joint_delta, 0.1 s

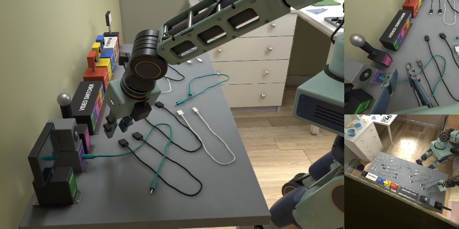R joints -107 63 -60 99 33 31 51, 396 454 883, 57 -5 -82, -10 -100 0, 28. Torso joints 359. Base. Camera -175 813 1313, 62 -59 -51, -70 -71 -2

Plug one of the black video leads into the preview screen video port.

R507520502508511500527500 B500500500
